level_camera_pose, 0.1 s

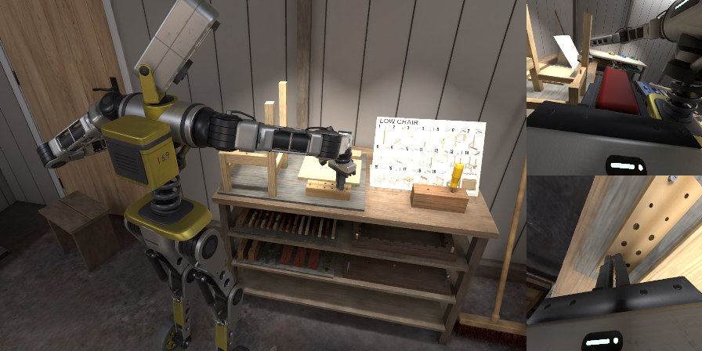R 276 790 1157, 0 100 -1, -50 1 87, 6. L -359 562 1187, 93 -3 -36, -36 0 -93, 42. Base. Camera 1620, -2 53 85, 100 4 0
R569697539500600499450501587006 L410641547593497464464500407042 B500500500

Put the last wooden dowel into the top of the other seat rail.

R569695539500600500450501587000 L410640547593497464464500407032
